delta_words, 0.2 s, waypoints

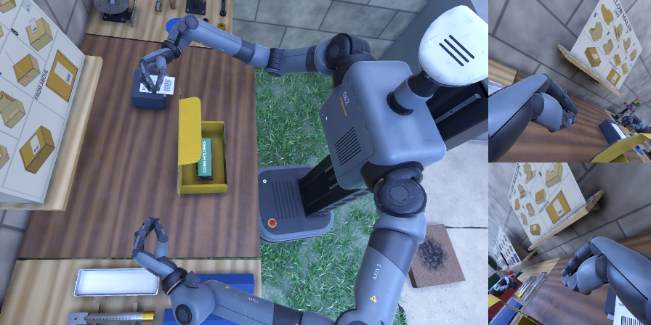R -170 708 536, 17 22 -96, -98 -4 -19, 0, tips 16 40 123, 24 52 125, 6 50 124, -13 52 121. L -121 707 112, -6 23 97, 100 5 5, 0, tips 16 -41 123, 24 -52 124, 6 -50 125, -13 -52 121. Base. Camera 1636, 15 91 38, 99 -16 0

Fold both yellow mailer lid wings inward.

R right 6 up 4 away 2 tipleft 1t500502499i500497499m500499500r499501500 L right 5 up 4 away 1 tipaway 0t501497499i500503500m500501500r500499500 B464500487
